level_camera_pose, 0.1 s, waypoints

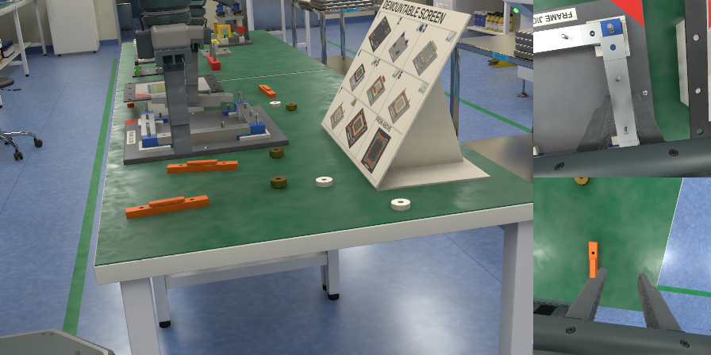R -141 255 915, 0 100 0, 19 0 -98, 49. L -197 323 1527, -8 100 -2, -19 0 98, 29. Base. Camera 385, -2 33 94, 100 7 0
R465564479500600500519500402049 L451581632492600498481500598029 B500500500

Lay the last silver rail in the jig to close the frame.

R465564479499600500519500402049 L451583632492600499482500598019
